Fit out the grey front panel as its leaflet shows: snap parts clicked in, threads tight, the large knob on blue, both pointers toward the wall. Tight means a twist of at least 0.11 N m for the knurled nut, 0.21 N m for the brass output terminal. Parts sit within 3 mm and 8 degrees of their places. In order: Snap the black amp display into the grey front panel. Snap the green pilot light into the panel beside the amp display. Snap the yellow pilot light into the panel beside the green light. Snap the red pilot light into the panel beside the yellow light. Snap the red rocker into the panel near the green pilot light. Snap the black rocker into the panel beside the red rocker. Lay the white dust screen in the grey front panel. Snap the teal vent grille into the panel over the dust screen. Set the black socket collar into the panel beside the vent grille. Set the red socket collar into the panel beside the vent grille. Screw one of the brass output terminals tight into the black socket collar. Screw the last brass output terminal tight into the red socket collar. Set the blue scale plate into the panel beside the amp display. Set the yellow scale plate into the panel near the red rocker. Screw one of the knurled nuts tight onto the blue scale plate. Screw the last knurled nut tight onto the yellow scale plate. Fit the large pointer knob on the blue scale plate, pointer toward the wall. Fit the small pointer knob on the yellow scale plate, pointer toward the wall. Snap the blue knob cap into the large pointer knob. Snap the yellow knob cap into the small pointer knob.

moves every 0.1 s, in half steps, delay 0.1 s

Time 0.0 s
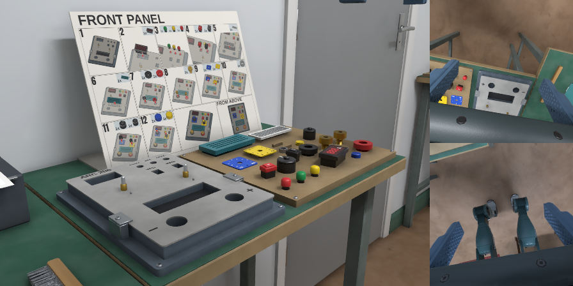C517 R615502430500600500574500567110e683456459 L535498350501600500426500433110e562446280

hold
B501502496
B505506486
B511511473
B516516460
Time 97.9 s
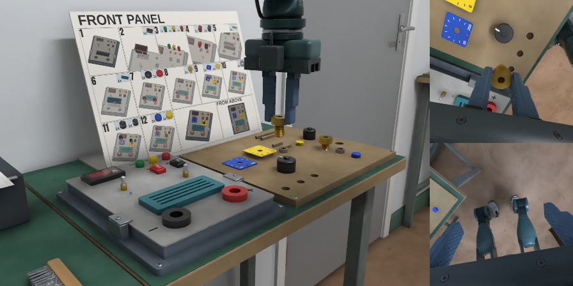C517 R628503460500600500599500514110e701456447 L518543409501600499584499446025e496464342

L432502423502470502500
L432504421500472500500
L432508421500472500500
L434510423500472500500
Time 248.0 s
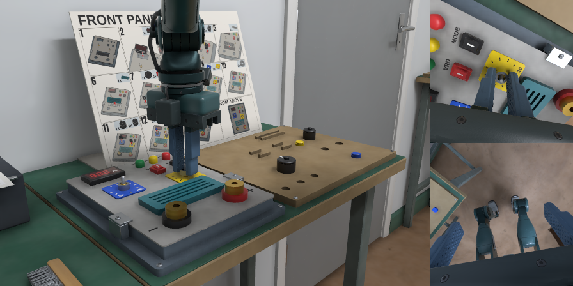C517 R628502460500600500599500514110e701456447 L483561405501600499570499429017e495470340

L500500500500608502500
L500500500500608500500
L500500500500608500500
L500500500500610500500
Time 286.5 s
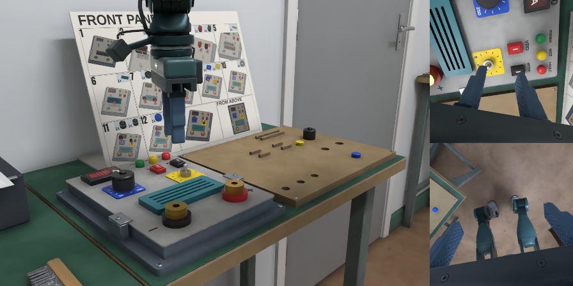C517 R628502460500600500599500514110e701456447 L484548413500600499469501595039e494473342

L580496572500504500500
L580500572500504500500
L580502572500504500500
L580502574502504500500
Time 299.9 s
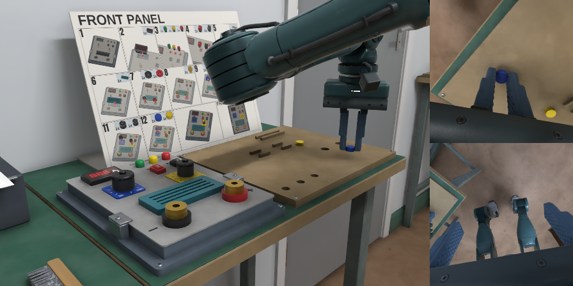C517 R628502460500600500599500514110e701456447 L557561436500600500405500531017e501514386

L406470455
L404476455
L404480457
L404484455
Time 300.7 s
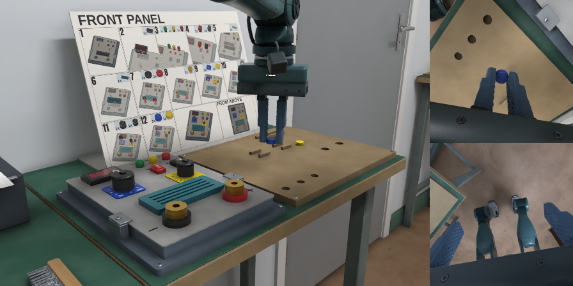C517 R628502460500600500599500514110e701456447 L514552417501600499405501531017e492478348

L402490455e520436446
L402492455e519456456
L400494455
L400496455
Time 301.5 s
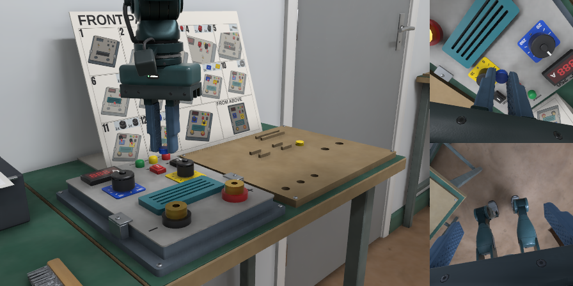C517 R628502460500600500599500514110e701456447 L471550398501600499405501531017e498464335

L434514471
L459516483
L481510491
hold
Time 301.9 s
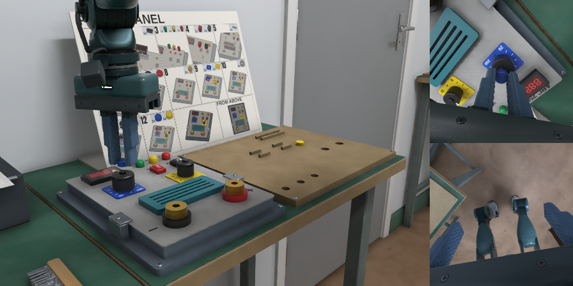C517 R628502460500600500599500514110e701456447 L461553393501600499405501531017e497466336

L500500500
hold
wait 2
L500506500
L500510500
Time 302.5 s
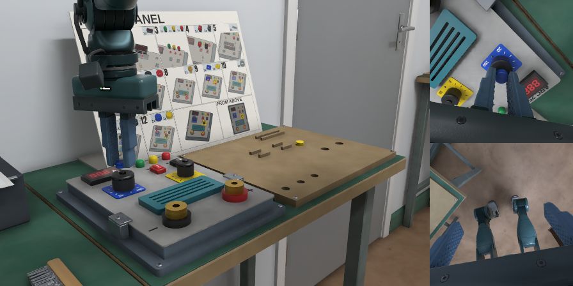C517 R628502460500600500599500514110e701456447 L461554393500600499405501531017e497466336

L500514500
L500514500
hold
L500504500
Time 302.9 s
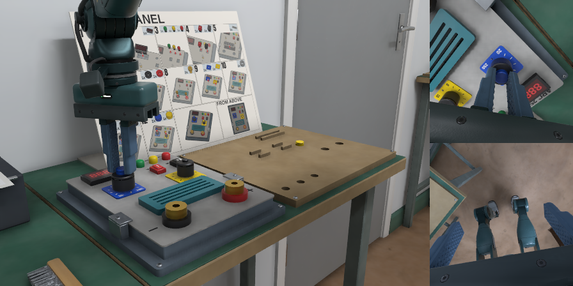C517 R629502460500600500599500514110e701456447 L461556393500600499405501531017e496466337

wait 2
L500508500
L500512500
L500518500
L500522500
L498522500
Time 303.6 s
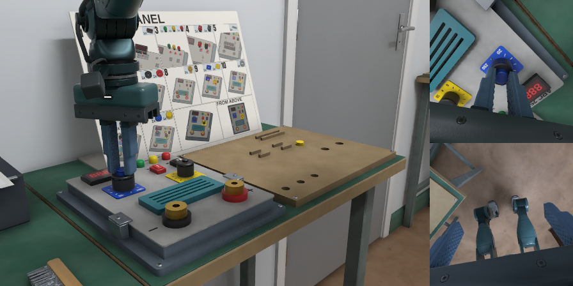C517 R629502460500600500599500514110e701456447 L461556393500600499405500531017e496467337

hold
L500514500
L500506500
L500500500
L500494500
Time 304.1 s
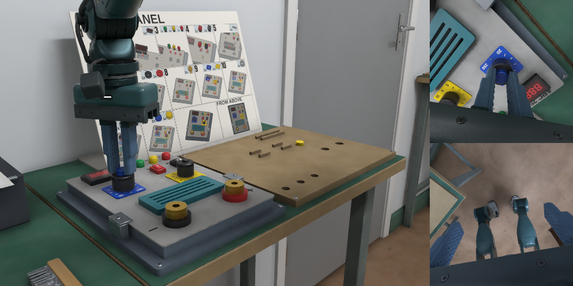C517 R628503460500600500599500514110e701456447 L461556393500600499405501531016e496466337

hold
hold
hold
L500492500500500500510
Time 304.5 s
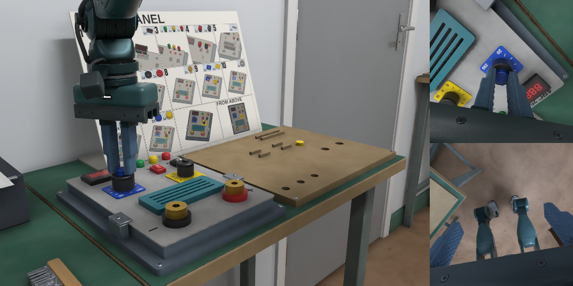C517 R628502460501600500599500514110e701456447 L461556393501600499405501531016e496466337

hold
hold
L500502500
hold
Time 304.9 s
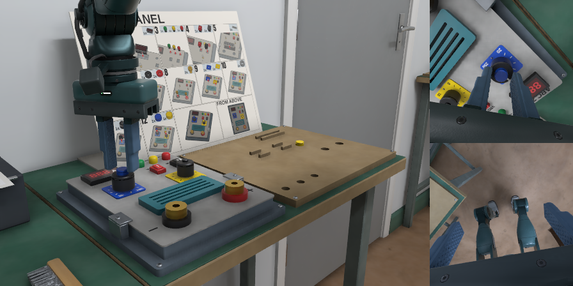C517 R628502460500600500599500514110e701456447 L461555393500600499405501531026e497466336

hold
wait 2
L509486507500500500504
L521472516
L543470535
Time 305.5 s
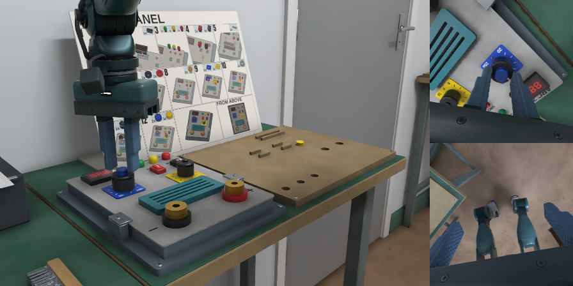C517 R628502460500600500599500514110e701456447 L462553394501600499405501531030e497465336

L564478553
L575488563500500500500
L577496566
L577500566
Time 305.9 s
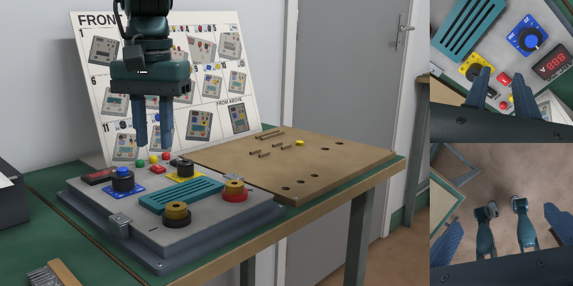C517 R628502460500600500599500514110e701456447 L476549406500600499405500531030e495468339

L579502564
L579502566
L577504566
L577508566
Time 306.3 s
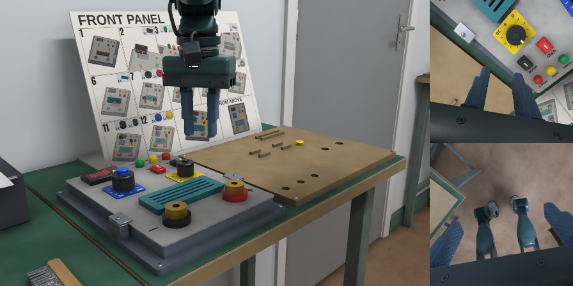C517 R628502460500600500599500514110e701456447 L494549420500600499405500531030e492479349

L577510566
L579510566
L577512564
L577514564
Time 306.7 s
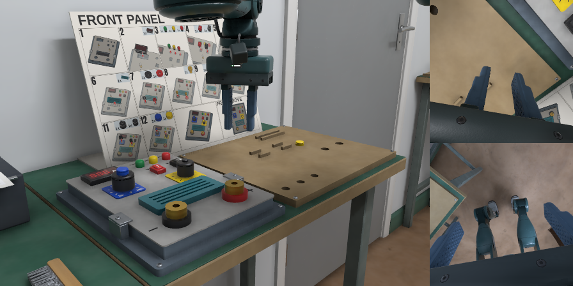C517 R628502460500600500599500514110e701456447 L511551435500600499405500531030e492496365

L577516566e523560587
L577520566e529550586
L577522564
L571526559
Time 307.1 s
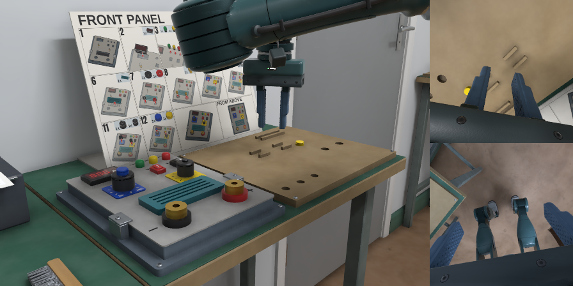C517 R628502460501600500599500514110e701456447 L528555449500600499405500531030e498508384

L564530553
L545532539
L526528522
L511516509
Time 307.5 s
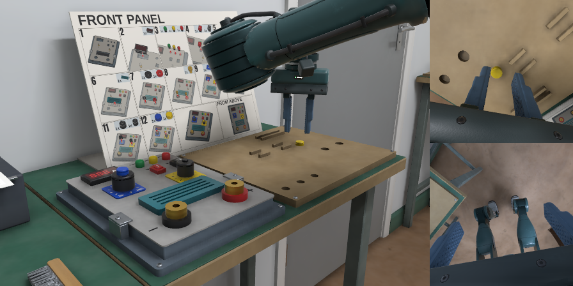C517 R628502460500600500599500514110e701456447 L540561459500600499405500531030e505514394

hold
L500500500
hold
L500502500
L500510500
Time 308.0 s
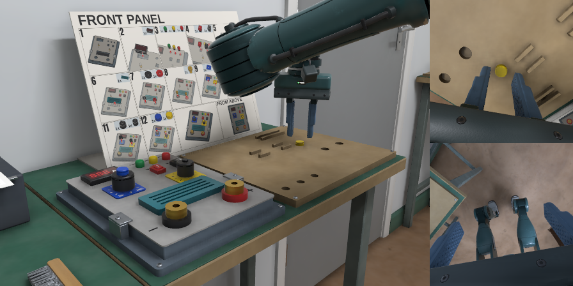C517 R628502460500600500599500514110e701456447 L541563460500600499405500531030e505515394

L500516500
L500518500
L500516500
L500510500
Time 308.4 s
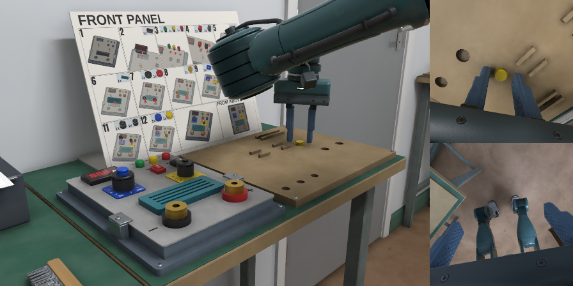C517 R628502460500600500599500514110e701456447 L541566460500600499405500531030e506516394

L500506500
hold
hold
L500498502500500500470
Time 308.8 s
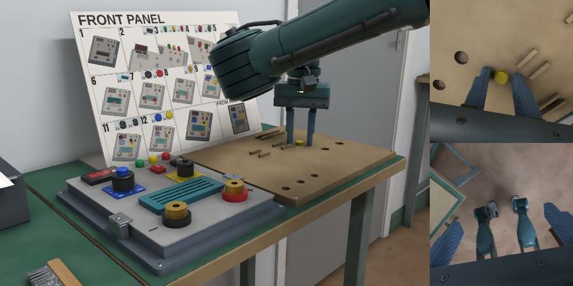C517 R628502460500600500599500514110e701456447 L541567460500600499405500531030e506516394

hold
L500500500
hold
hold
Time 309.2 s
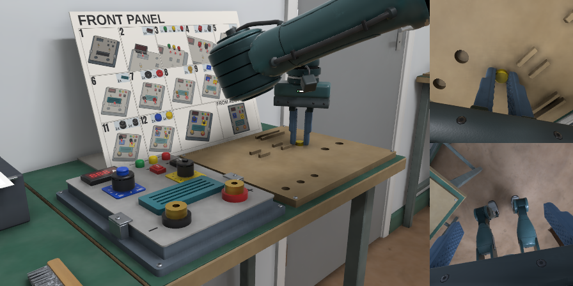C517 R628502460500600500599500514110e701456447 L541567460500600499405500531017e506516394

hold
L491486491
L478470480
L459464461
L444466444
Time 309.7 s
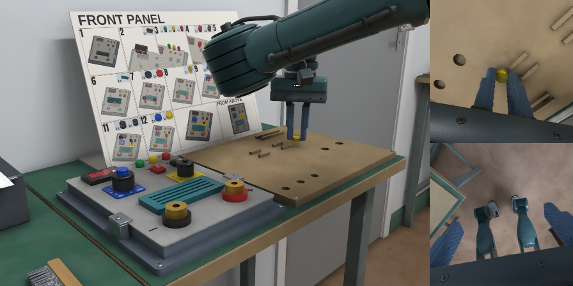C517 R628502460500600500599500514110e701456447 L536562455500600500405500531017e502513389

L435472437
L433476435
L431478433
L431480433
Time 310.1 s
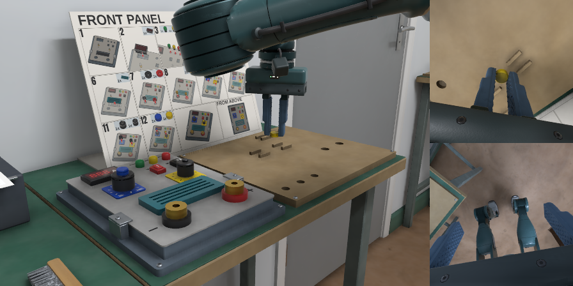C517 R628502460500600500599500514110e701456447 L521556441500600500405500531017e493502371

L431482433
L431484435
L431486435
L431488433
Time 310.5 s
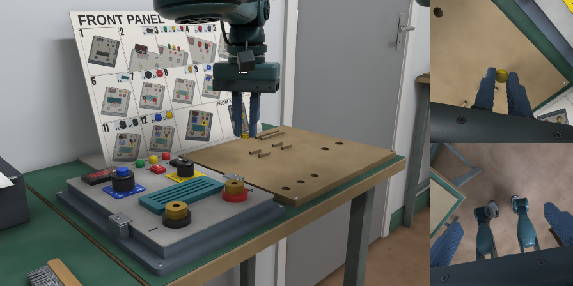C517 R628502460500600500599500514110e701456447 L506553426500600499405501531017e491485354

L429490433
L429492433
L433498437e518446452
L439502442
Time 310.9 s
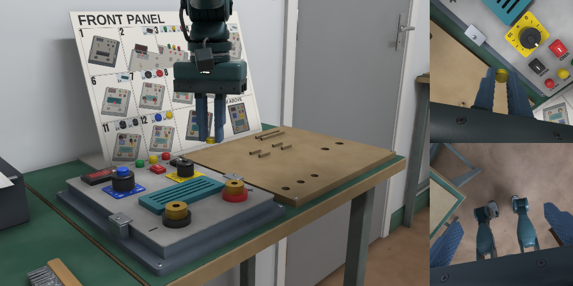C517 R628502460500600500599500514110e701456447 L490551412500600499405501531017e494469342

L455508457
L472514472
L487510489
hold
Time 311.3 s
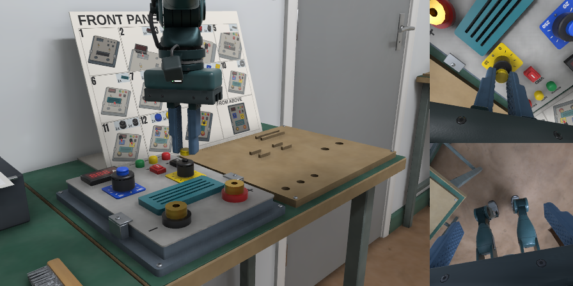C517 R628502460500600500599500514110e701456447 L483553405501600499405501531017e496466339

L500500500
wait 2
L500504500
L500510500
L500514500
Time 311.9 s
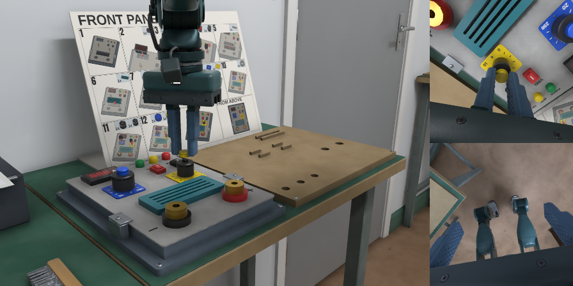C517 R628502460500600500599500514110e701456447 L483554405500600499405501531017e496466339

L500514500
hold
L500504500
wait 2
L500508500
L500514500
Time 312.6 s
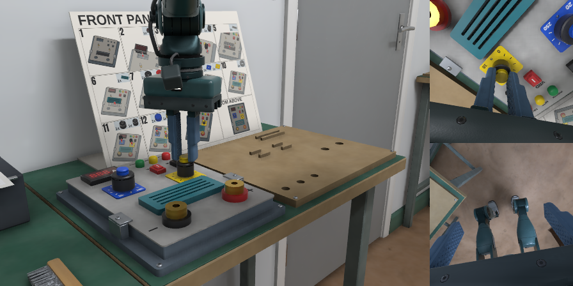C517 R629502460500600500599500514110e701456447 L483556405500600499405500531017e495467340

L500518500
L500522500
hold
hold
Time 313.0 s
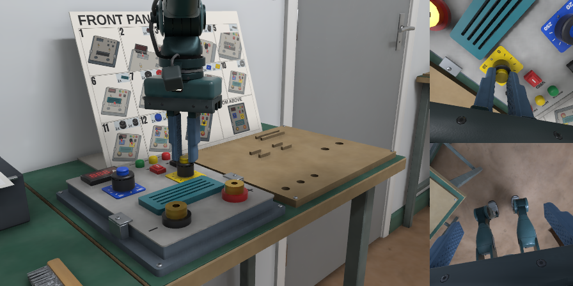C517 R629502460500600500599500514110e701456447 L483556405500600499405500531017e495467340

L500514500
L500506500
L500500500
L500494500
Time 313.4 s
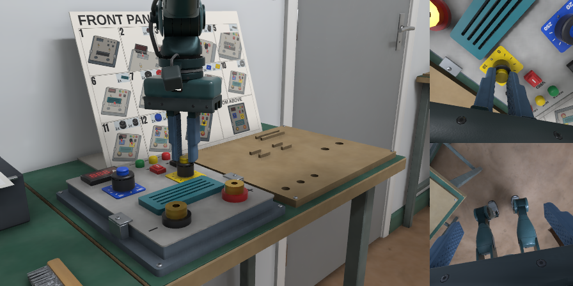C517 R628503460500600500599500514110e701456447 L483556405500600499405501531017e495467340

hold
hold
hold
L500494500500500500510
hold
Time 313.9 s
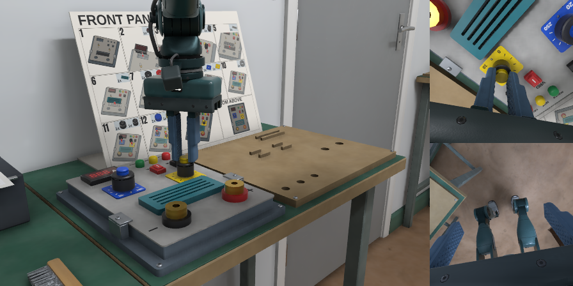C517 R628502460500600500599500514110e701456447 L483556405500600499405501531017e496467340

hold
hold
hold
hold
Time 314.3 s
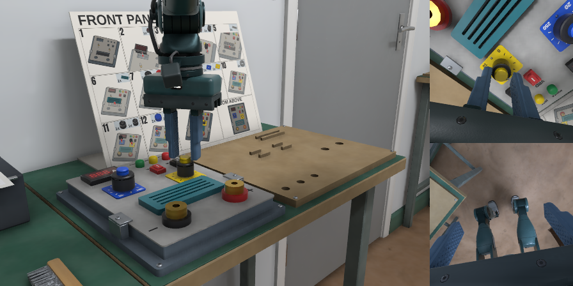C517 R628502460500600500599500514110e701456447 L483555405500600499405501531027e496466339

hold
L500500500
L498492496500500500514
L497478490
L492462475
L487448455
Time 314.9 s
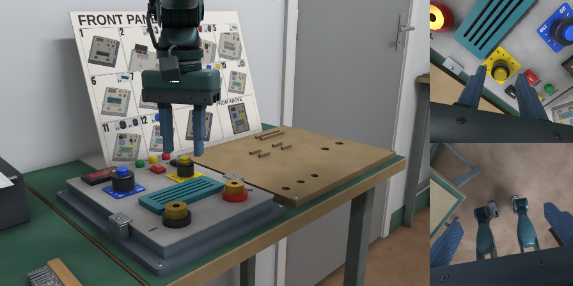C517 R628502460500600500599500514110e701456447 L482550403500600499405501531041e497463337

L481440439
L479438433
L481442435
L481448439
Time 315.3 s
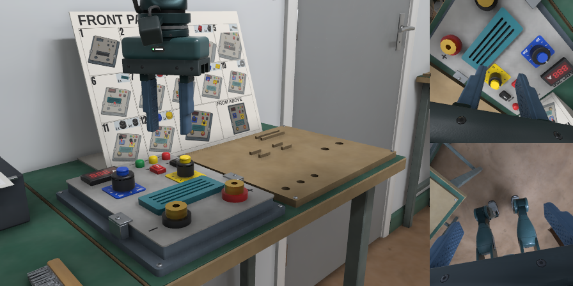C517 R628502460500600500599500514110e701456447 L478537389500600499405500531041e506453325

L484460451
L489474467
L494488480
L497496492
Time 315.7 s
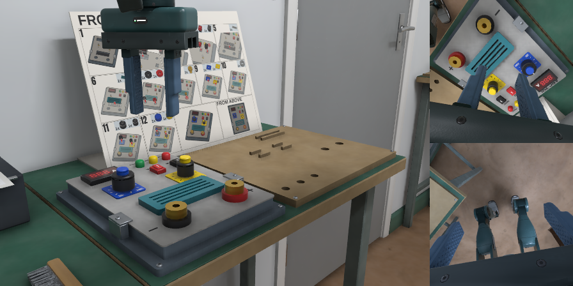C517 R628502460500600500599500514110e701456447 L475531381500600499405501531041e511450320

hold
hold
hold
hold
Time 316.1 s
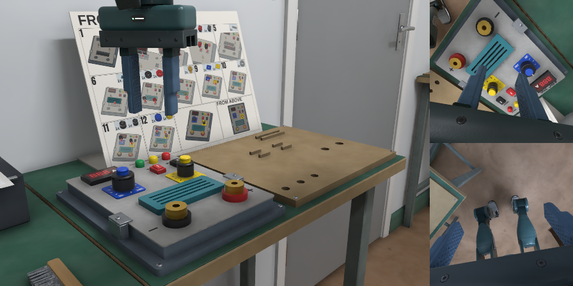C517 R628502460500600500599500514110e701456447 L475531381500600499405501531041e511450320

hold
hold
hold
hold
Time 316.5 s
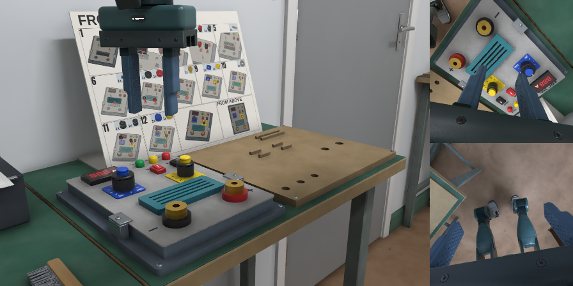C517 R628502460500600500599500514110e701456447 L475531381500600499405501531041e511450320

done
